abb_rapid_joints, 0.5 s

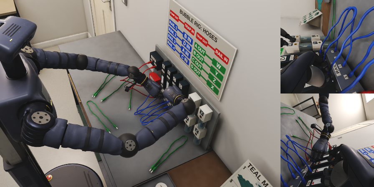R joints 66 26 -48 49 115 -74 -108, 689 -124 236, 40 46 -79, -32 88 34, 12, tips 17 28 106, 17 66 108, 6 44 74, -10 41 66, -22 39 60. L joints 57 17 -65 66 62 -32 -68, 717 6 122, 74 0 -68, 0 100 0, 0, tips 16 -37 123, 16 -57 125, 7 -45 63, -10 -43 56, -22 -42 51. Torso joints 790. Base. Camera 170 -858 1157, 30 64 -71, 90 -43 0
T_ROB_R: MoveAbsJ [65.8,26.0,-48.3,49.1,115.0,-74.2,-108.3], vmax, fine, tool0;
T_ROB_R: g_MoveTo 11.5;
T_ROB_R: Set_thumb [17.1,28.4,106.1];
T_ROB_R: Set_index [17.4,66.3,107.8];
T_ROB_R: Set_middle [6.5,43.6,74.2];
T_ROB_R: Set_ring [-9.9,40.7,66.4];
T_ROB_R: Set_little [-21.6,38.8,59.9];
T_ROB_L: MoveAbsJ [56.9,17.3,-64.9,66.1,61.7,-31.8,-67.8], vmax, fine, tool0;
T_ROB_L: g_MoveTo 0.0;
T_ROB_L: Set_thumb [15.6,-36.7,123.5];
T_ROB_L: Set_index [16.4,-57.0,124.9];
T_ROB_L: Set_middle [6.8,-44.6,62.6];
T_ROB_L: Set_ring [-10.1,-43.2,56.2];
T_ROB_L: Set_little [-22.0,-42.0,51.0];
Set_torso [790.5];
Set_base [0.0,0.0,0.0];

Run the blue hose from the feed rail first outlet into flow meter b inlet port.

T_ROB_R: MoveAbsJ [65.9,25.8,-48.3,48.8,115.0,-74.2,-108.4], vmax, fine, tool0;
T_ROB_R: g_MoveTo 11.8;
T_ROB_R: Set_thumb [17.0,28.3,106.2];
T_ROB_R: Set_index [17.6,66.5,108.1];
T_ROB_R: Set_middle [6.5,43.7,73.6];
T_ROB_R: Set_little [-21.4,38.7,59.9];
T_ROB_L: MoveAbsJ [57.5,17.1,-64.8,65.0,63.2,-31.8,-69.4], vmax, fine, tool0;
T_ROB_L: Set_thumb [18.6,-66.2,109.5];
T_ROB_L: Set_index [22.4,-26.0,107.9];
T_ROB_L: Set_middle [6.7,-44.6,62.6];
T_ROB_L: Set_ring [-10.2,-43.3,56.1];
T_ROB_L: Set_little [-21.6,-42.0,50.9];
Set_base [0.2,0.0,0.0];
